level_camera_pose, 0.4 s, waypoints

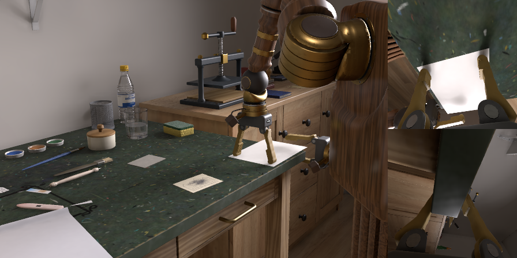R 285 417 1288, -77 0 64, 0 -100 0, 37. L 157 403 1171, 0 100 0, -77 0 64, 100. Camera 1176, -1 26 96, 100 3 0
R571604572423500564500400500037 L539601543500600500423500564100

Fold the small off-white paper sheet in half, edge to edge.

R571604572423500564500400500000
